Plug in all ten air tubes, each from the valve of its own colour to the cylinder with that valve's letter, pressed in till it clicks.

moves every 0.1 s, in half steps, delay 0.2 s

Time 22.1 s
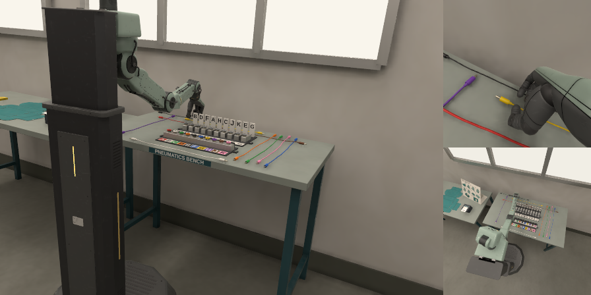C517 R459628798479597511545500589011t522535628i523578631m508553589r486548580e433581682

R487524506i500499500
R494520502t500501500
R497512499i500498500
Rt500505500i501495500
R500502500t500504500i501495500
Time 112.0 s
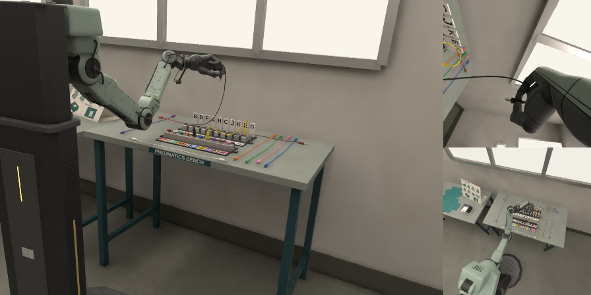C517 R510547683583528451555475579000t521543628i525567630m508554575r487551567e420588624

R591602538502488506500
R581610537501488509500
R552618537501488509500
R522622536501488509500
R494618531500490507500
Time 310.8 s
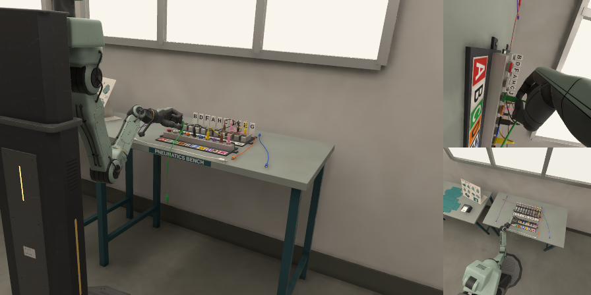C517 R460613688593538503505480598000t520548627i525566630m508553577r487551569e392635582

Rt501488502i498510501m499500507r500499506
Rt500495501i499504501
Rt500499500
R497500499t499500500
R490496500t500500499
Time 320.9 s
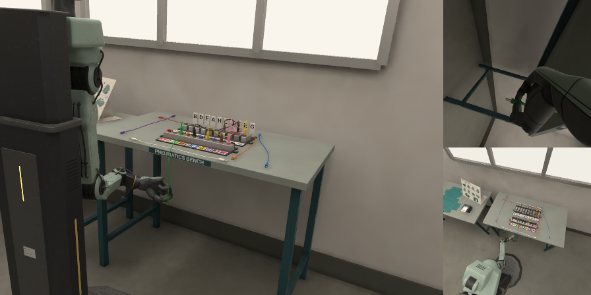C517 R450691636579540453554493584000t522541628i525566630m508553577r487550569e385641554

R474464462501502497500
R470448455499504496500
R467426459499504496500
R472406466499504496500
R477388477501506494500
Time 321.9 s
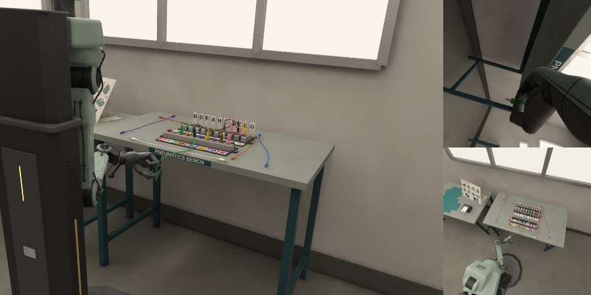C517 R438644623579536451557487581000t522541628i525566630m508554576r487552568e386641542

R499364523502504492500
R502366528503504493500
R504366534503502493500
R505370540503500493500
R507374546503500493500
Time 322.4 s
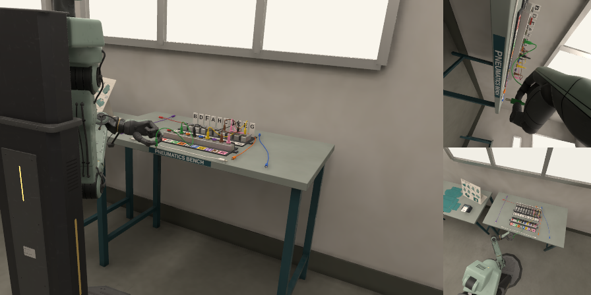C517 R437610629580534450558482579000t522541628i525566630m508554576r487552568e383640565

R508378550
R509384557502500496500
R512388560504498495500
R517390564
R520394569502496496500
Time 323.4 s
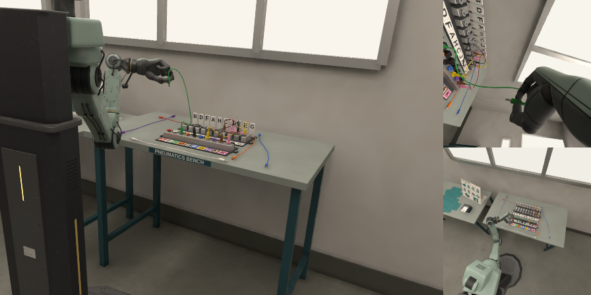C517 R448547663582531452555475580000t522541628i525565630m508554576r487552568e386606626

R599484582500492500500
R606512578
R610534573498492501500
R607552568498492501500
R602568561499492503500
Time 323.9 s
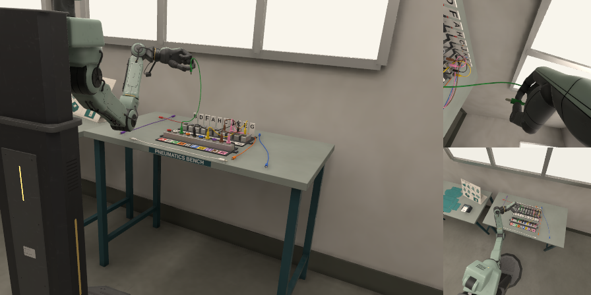C517 R474541686584530455553476582000t522541628i525565630m508554576r487552568e403593633

R596584556499492506500t503519490i503483490
R590594550499492506500
R580604547499490506500
R569612545499490506500
R544618543498490508500
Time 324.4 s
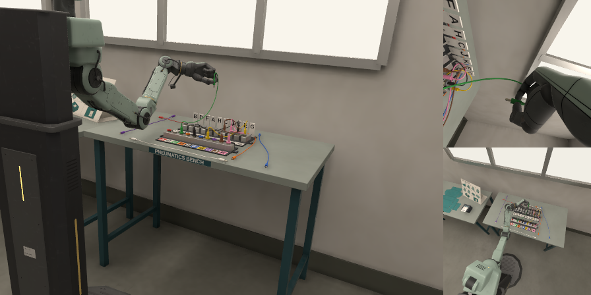C517 R501561702585532458550480585000t522541628i525565630m508554576r487552568e415591631

R512622543498490508500
R489616537498492508500
R475608527498492508500
R477594516499494506500
R486582507499496506500
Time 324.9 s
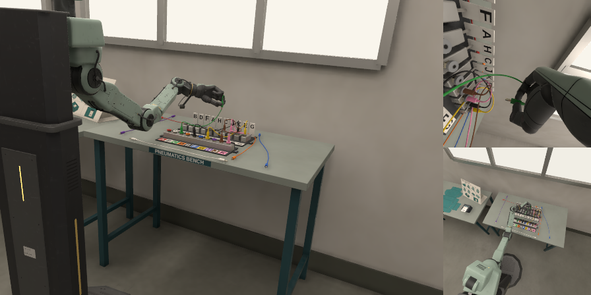C517 R507591713585537463545486588000t522541629i526565630m508554576r487552568e416594629

R493562504
R498542501499498503500
R499526498
R499516498
hold
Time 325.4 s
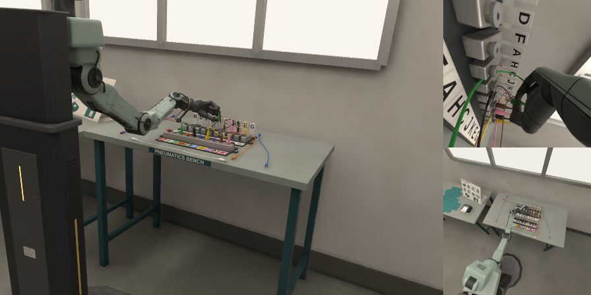C517 R504609715585539464543488589000t522541629i526565630m508554576r487552568e414597627

R500502500
hold
hold
R500506500499500496500
R498514501499500491500
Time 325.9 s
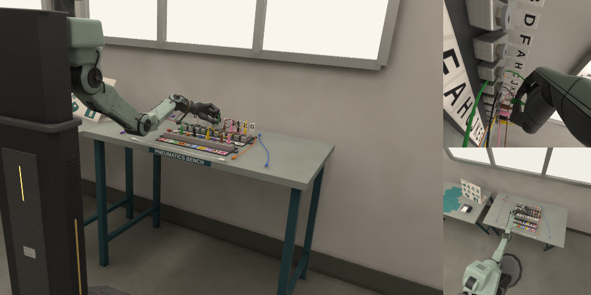C517 R505611715585539464543488589000t522541629i526565630m508554576r487552568e414598627

R498514501
R498508501
R500506500
R500506500
R500506500
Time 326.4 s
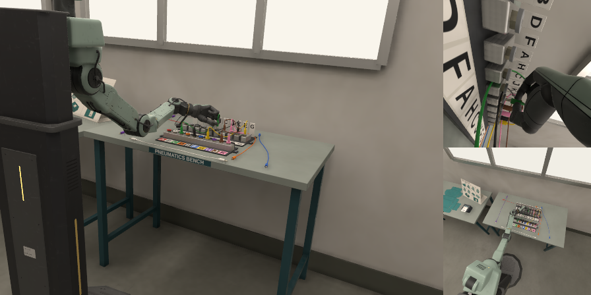C517 R504613715586536464542487590000t522541629i526565630m508554576r487552568e414598627

hold
hold
R502498499500500500500
R502490499
R500488500
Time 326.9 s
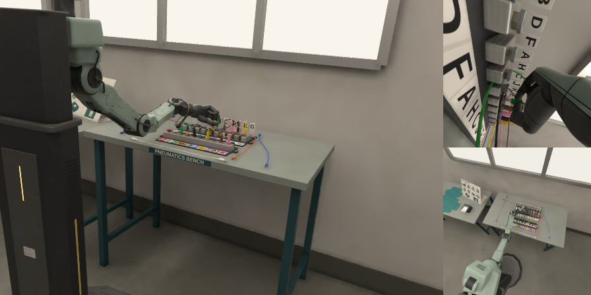C517 R504613715586536464542487590000t521541629i526565630m508554576r487552568e414598627

R500492500
R500496500
R500498500
hold
hold
R497502499501500509500
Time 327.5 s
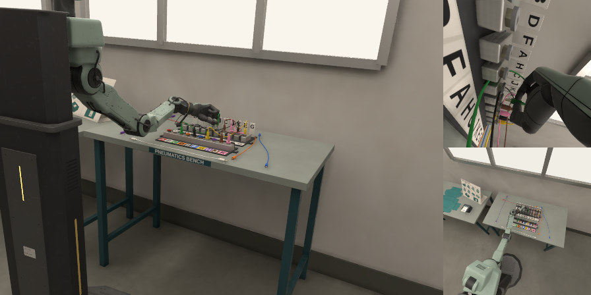C517 R504612715586536464542487590000t521541629i526565630m508554576r487552568e414598627

R497504499501498516500
R500504500
R502508499501500504500
R500508500
R500506500
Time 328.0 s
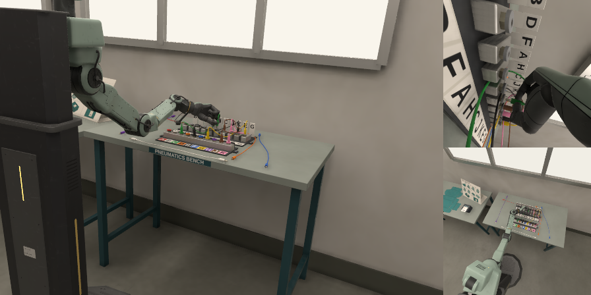C517 R504613715583543465543490590000t521541629i526565630m508554576r487552568e415598627

hold
R500506500
hold
hold
R500498500
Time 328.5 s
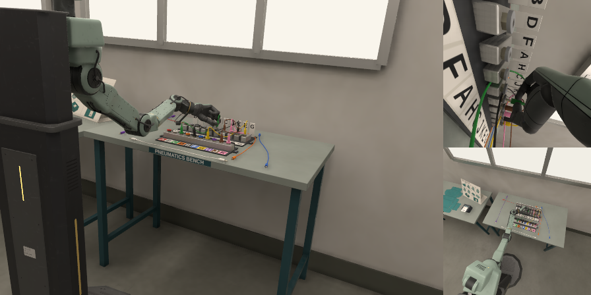C517 R504614715583543465543489590000t521541628i526565630m508554576r487552568e415598627

R500492500
R500488500
R500490500
hold
hold
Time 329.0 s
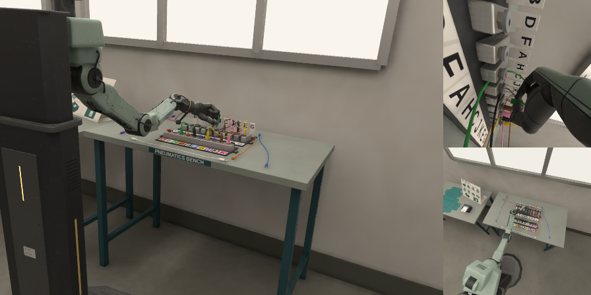C517 R504612715583543465543490590000t521541629i526565630m508554576r487552568e415597627

R500500500
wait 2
R502502499500502493500
R502504499500502486500
R500504500502502484500
R500504500502502484500
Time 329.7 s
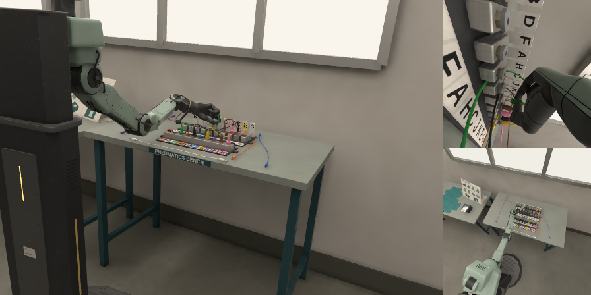C517 R504612715585540465543488589000t521541629i526565630m508554576r487552568e414598627

R500506500
R500508500
R502506499
R502506499
hold
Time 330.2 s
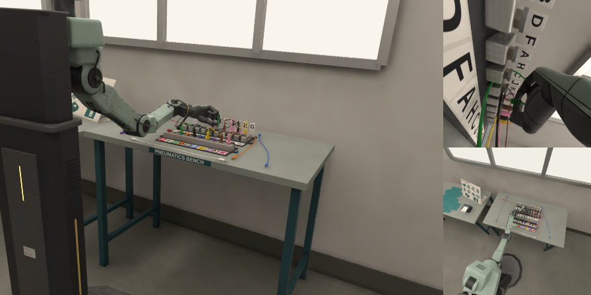C517 R505613715587533464543484589000t521541629i526565630m508554576r487552568e413598627

R500502500
R500502500
R500502500
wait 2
R500506500t505526485i505477484
R500508500t505528483i505475482
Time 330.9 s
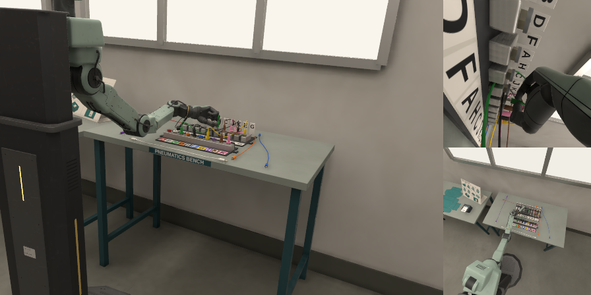C517 R505614715587533464543484589000t521542628i526565630m508554576r487552568e413598627

R500510500
R500514500t505528482i506474481
R501516502
R501518502t506528482
R500516500
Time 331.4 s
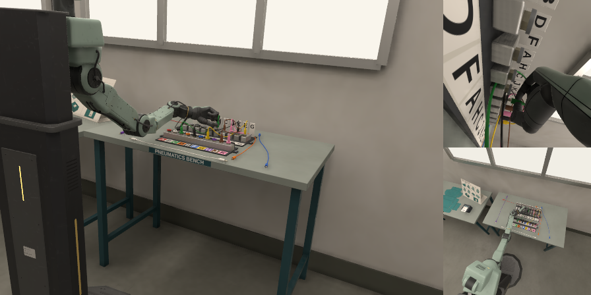C517 R505615715587533464543483589000t521542629i525566631m508554576r487552568e413598627

R500518500
hold
hold
R502508499
R502502499t507527483i506475482
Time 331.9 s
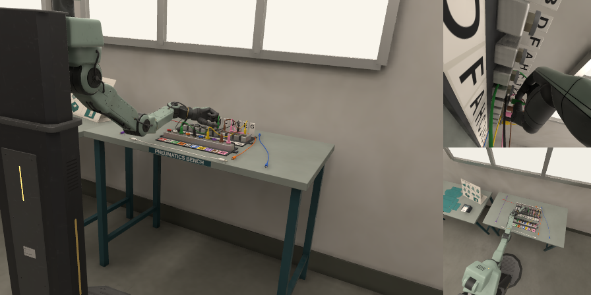C517 R505616715587533464543483589000t520543629i525566631m508554576r487552568e413598627

R502500499t505520488i504482487m500499503r500499502
Rt503507496i501497496m500498509r500497507
Rt502497499i499508499m500499508r500498507
Rt502495500i499509500r500499507
Rt502495501i499509501m500500503r500499506
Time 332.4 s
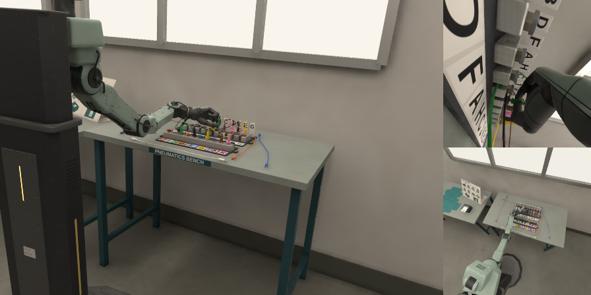C517 R505616715587533464543484589001t521541628i525570629m508553584r487549574e413598626

Ri499504501m500500503
Rt500499500i499500500m500500505
Ri500499500
R499490498503500501500t499501500i500499500
R501482497506502501500
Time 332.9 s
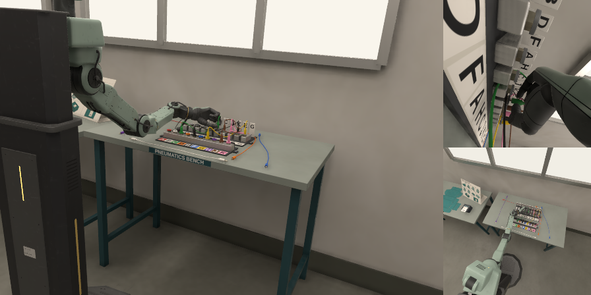C517 R505616715587533464543484589008t523537629i524575631m508553589r487548579e413598626

R502480496507502503500
R502482496505502504500
R502488496
hold
R500500500
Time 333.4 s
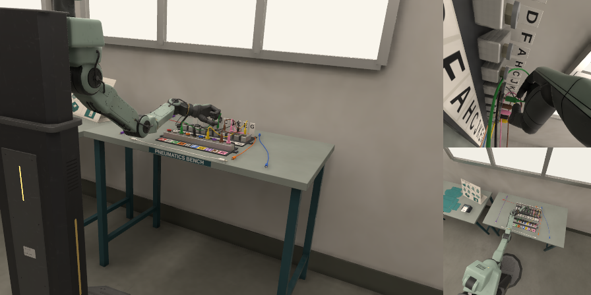C517 R505611714586537464544481588006t522538629i524575631m508553589r487548579e414599626

Ri500498500
Rt501503500i501495500
Ri501495500
Rt500504500i500495500
Rt500503500i501495500
Rt500503500i501495500
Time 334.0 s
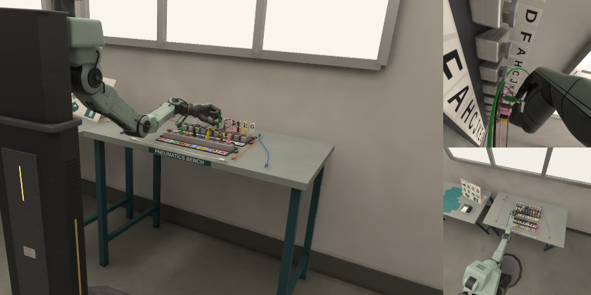C517 R505612714586536464544481587002t523541629i524571631m508553589r487548579e414599626

Rt500503500i500500499
Rt500499499i500499499
Rt501508495i501491495m500500499r500500499
Rt502515491i503483491m500500496r500500496
Rt503519490i504481489
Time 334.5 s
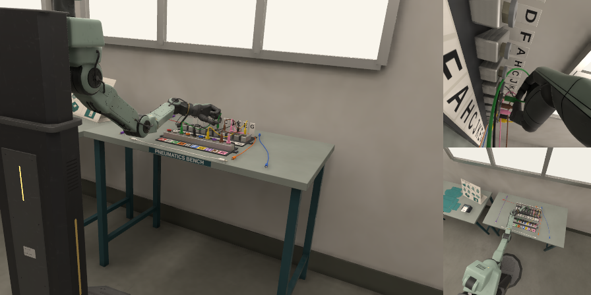C517 R505611714586536464544481587000t522543628i525568631m508553589r487548579e414599626

R500504500t503520489i504482489m500500496r500500496
R500510500t504521488i504481488m500500496r500500497
R499514498m500500496r500500497
R499516498m500500496r500501497
R499520498m500500496r500501497
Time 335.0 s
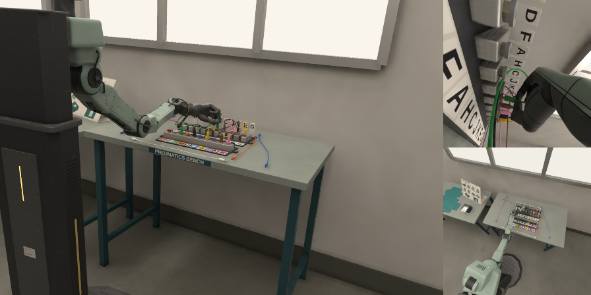C517 R505612714586536464544480587000t521546627i525564629m508553582r487548573e414599626

R499524498
R501528497m500500497r500501497
R501532497
R501534497m500501498r500501498
R501538497
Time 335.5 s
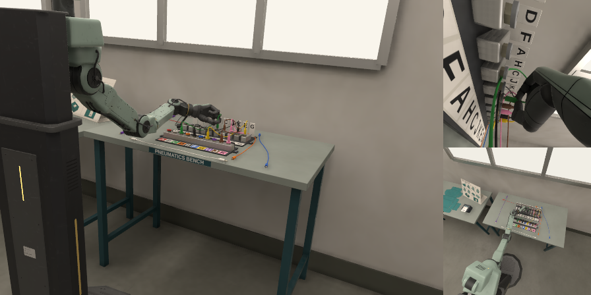C517 R505612714586536465544479587000t520546627i525564629m508553578r487550569e414599626

R499542496t506520488m500501499r500501499
R499538496
R499538496
hold
hold
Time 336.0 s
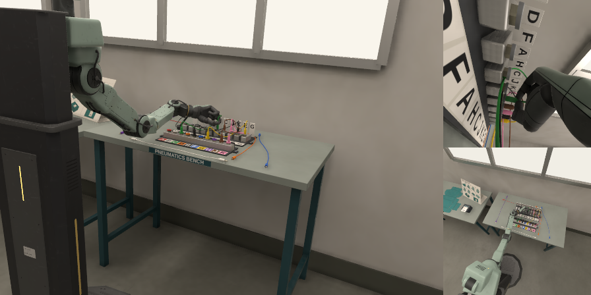C517 R505613714586537465544479587000t519547627i525565630m508554576r487551568e414599626

R499518496
R499504496
R499502496t505512493i503486492m500499503r500499502
Rt503500499i500500498m500500507r500497507
Rt502490502i499510501m500499512r500498508
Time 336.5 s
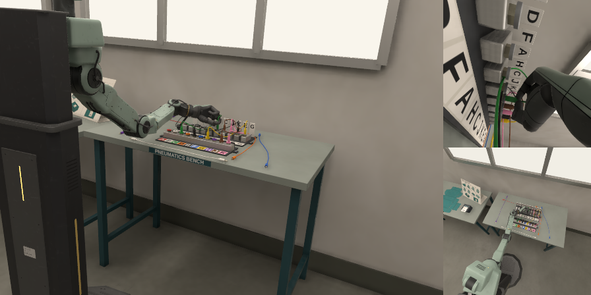C517 R505613714586537465545480587000t520547627i525565630m508554576r487551568e414600626

Rt502488502i499512501m500499510r500499507
Rt501488502i498511501m500500507r500500506
R500498500t500496500i499505500m500500503
Ri499500500
Rt500500499i500499500
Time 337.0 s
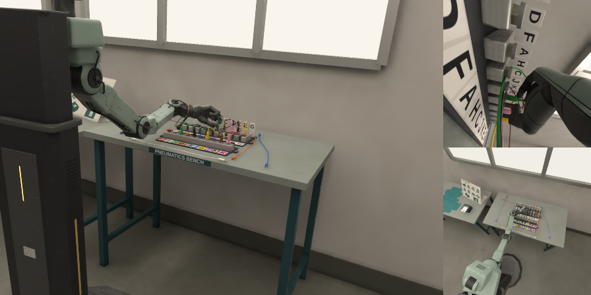C517 R505614713586537464544481587012t522535629i523578631m508553589r487549578e413600625

R492496503
R483492507
R478482510
R476472511
R481458508
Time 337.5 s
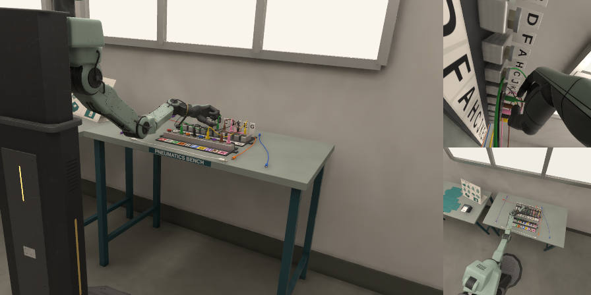C517 R502612714586536464544481588011t522535628i523578631m508552590r487549579e412600626

R489446502
R494440502
R494440502
R492440503
R492446503
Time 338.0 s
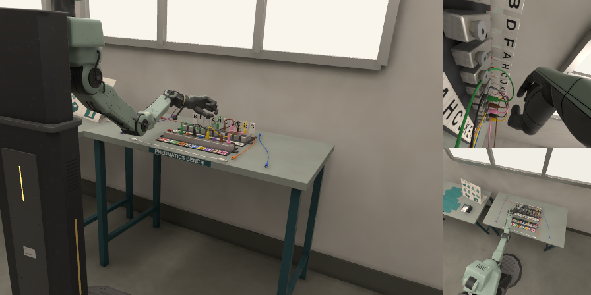C517 R499598716586536464544481588011t522535628i523578631m508552590r487549579e411597629

R497468502
R500490500
hold
hold
R500498500
